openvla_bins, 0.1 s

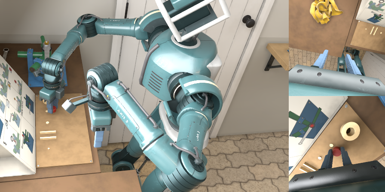R -375 49 1435, -15 75 64, 37 -56 74, 25. L -137 110 996, -16 75 64, -23 -66 71, 56. Base. Camera 1040, 16 -75 -64

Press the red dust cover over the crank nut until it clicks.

130 112 118 128 127 127 0 128 128 128 128 128 128 129 128 128 128
